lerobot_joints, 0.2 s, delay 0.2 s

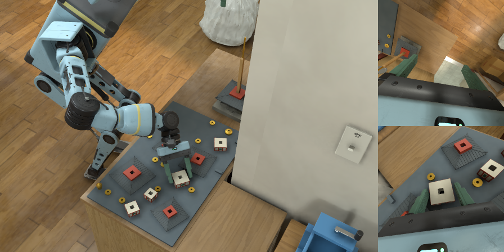R joints 133 62 -124 103 -140 75 110, 582 -503 791, 44 -59 -68, -80 -60 1, 63. L joints 151 22 -84 64 108 -115 48, 566 162 1130, 0 0 -100, 0 100 0, 110. Torso joints 316. Base. Camera 854 -1401 2143, -17 64 -75, 96 29 2
{"right_j1.pos": 133.4, "right_j2.pos": 61.9, "right_j3.pos": -124.1, "right_j4.pos": 102.6, "right_j5.pos": -139.8, "right_j6.pos": 74.8, "right_j7.pos": 110.1, "right_grip.pos": 58, "left_j1.pos": 150.6, "left_j2.pos": 21.6, "left_j3.pos": -83.9, "left_j4.pos": 64.3, "left_j5.pos": 107.6, "left_j6.pos": -115.1, "left_j7.pos": 47.9, "left_grip.pos": 100, "t1.pos": 315.5, "forward.pos": 0.0, "left.pos": 0.0, "turn_left.pos": 0.0}

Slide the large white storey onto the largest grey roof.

{"right_j1.pos": 133.4, "right_j2.pos": 61.9, "right_j3.pos": -124.1, "right_j4.pos": 102.6, "right_j5.pos": -139.8, "right_j6.pos": 74.9, "right_j7.pos": 110.1, "right_grip.pos": 39, "left_j1.pos": 150.6, "left_j2.pos": 21.6, "left_j3.pos": -83.9, "left_j4.pos": 64.2, "left_j5.pos": 107.6, "left_j6.pos": -115.1, "left_j7.pos": 47.9, "left_grip.pos": 100, "t1.pos": 315.5, "forward.pos": 0.0, "left.pos": 0.0, "turn_left.pos": 0.0}
